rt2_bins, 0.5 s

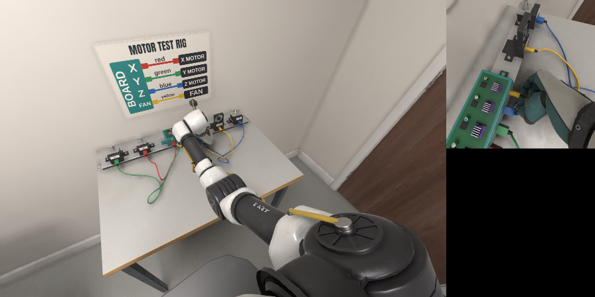R 662 -311 24, 50 31 -81, -12 -90 -42, 0, tips 16 38 106, 19 54 108, 7 45 63, -10 42 56, -22 42 51. Base. Head -34 45. Camera 74 -50 631, 56 -40 -72, -56 -83 2

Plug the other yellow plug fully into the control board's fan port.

0 122 127 124 128 128 128 255 128 125 130 128 131 130 128 128 129 128 128 128 128 128 128 128 128 128 128 128
